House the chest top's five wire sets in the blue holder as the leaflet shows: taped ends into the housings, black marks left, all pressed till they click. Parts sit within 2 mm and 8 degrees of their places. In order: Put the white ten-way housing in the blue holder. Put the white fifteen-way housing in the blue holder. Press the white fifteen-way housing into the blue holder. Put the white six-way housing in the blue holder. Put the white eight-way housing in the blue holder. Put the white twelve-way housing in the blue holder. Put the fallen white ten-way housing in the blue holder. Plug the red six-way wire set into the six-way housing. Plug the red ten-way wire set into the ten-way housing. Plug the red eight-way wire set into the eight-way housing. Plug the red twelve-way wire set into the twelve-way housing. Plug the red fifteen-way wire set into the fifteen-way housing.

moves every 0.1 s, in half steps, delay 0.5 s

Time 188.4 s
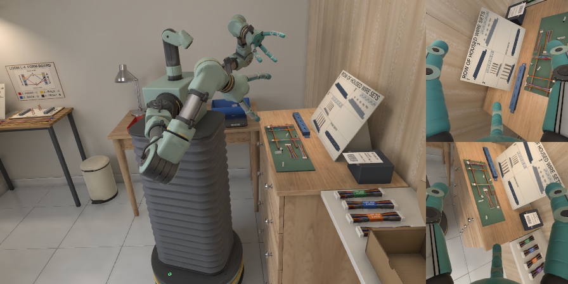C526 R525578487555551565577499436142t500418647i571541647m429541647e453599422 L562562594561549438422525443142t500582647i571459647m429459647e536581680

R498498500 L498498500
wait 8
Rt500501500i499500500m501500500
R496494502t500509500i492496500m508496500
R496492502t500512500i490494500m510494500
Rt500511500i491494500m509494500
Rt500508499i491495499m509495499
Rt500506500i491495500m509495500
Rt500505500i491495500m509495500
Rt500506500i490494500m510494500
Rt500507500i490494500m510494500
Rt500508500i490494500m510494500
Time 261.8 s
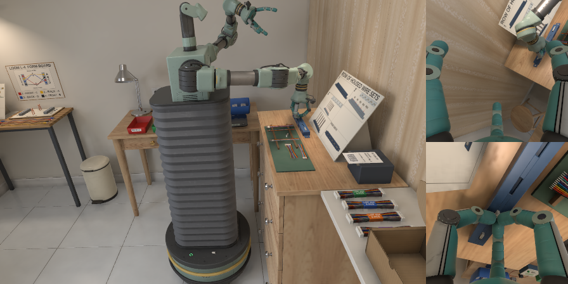C526 R600653612494600500400494505003t500490633i507506633m494506633e559583558 L566540662575549456439525425142t500582647i571459647m429459647e519558738

R495498495
hold
R500496496
hold
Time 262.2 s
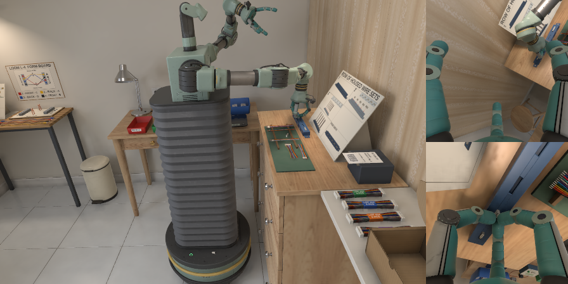C526 R600653612494600500400494505003t500489633i507505633m494506633e559582558 L566540662575549456439525425142t500582647i571459647m429459647e519558738

R500496500
hold
R498498500
R496500499
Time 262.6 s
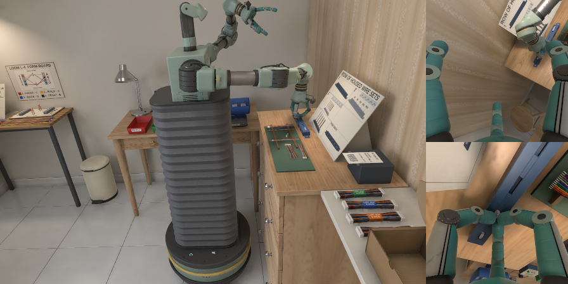C526 R600653612494600500400494505003t500489633i507505633m494505633e559582557 L566540662575549456439525425142t500582647i571459647m429459647e519558738

hold
hold
hold
hold
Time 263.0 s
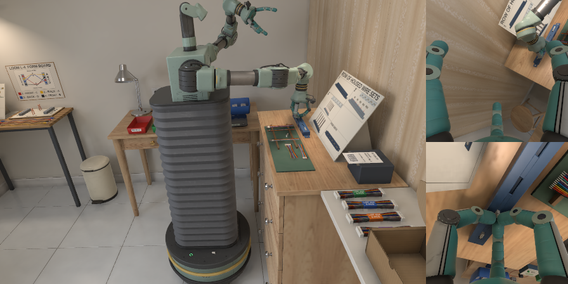C526 R600653612494600500400494505003t500489633i507506633m494506633e559582558 L566540662575549456439525425142t500582647i571459647m429459647e519558738

R496502499499500494500
R496504499500500488500t500505497i495495495
R496510499500500488500i494495495m505495495
R496518499i495495496m504496496
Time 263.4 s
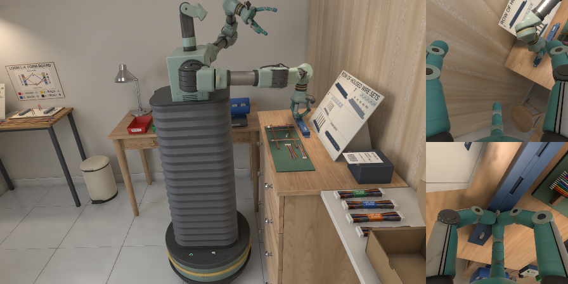C526 R600653612494600500400494505003t500489633i507506633m494506633e559583558 L566540662575549456439525425142t500582647i571459647m429459647e519558738

R496524499i494495495m505495496
R496530499
Rt500505498i494494495m505494496
Rt500506498i493493495m506494495
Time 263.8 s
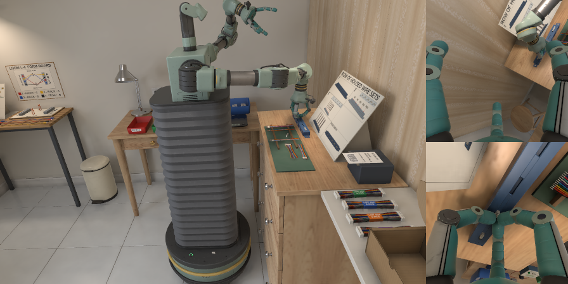C526 R600653612496600500400496505003t500489633i507506633m494506632e559583557 L566540662575549456439525425142t500582647i571459647m429459647e519558738

R496514499
R496504499t500507498i492493494m507493495
R496494499t500508497i491492493m508492494
R496488499
